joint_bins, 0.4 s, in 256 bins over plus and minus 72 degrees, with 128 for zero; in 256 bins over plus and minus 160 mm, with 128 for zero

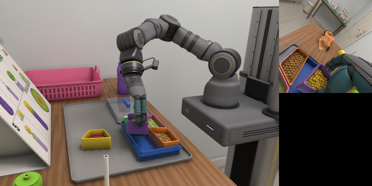R joints 50 63 88 103 -43 51 -37, 463 172 96, 1 -1 -100, 18 98 -1, 52, tips 13 7 104, 18 73 105, 4 70 105. Torso joints 489. Base. Camera 658 731 368, -31 -89 -32, -94 33 2

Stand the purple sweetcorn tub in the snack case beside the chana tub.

114 136 129 117 129 142 109 120 128 128 128 128 128 128 128 128 128 128 128 128 128
